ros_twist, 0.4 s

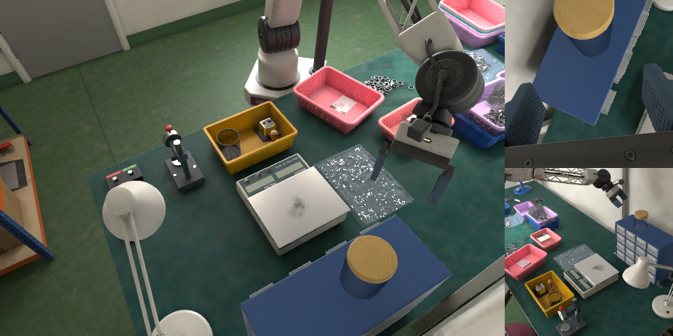R 939 449 471, 69 -18 -70, -25 -97 0, 94. Camera 1351 306 994, -58 -20 -79, -28 96 -4

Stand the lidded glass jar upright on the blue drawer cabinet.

finished: true
